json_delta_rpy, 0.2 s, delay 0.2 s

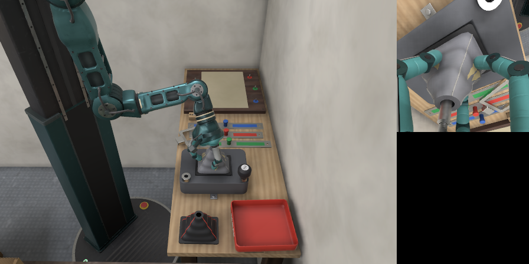R 341 186 97, 0 0 -100, -92 40 0, 56, tips 0 -41 152, 22 13 149, -37 21 152. Base. Camera 772 -413 883, -46 58 -67, 79 61 -1

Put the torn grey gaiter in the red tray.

{"arm": {"position": {"x": 0.6, "y": -0.1, "z": 37.0}, "grip": 0.28}}
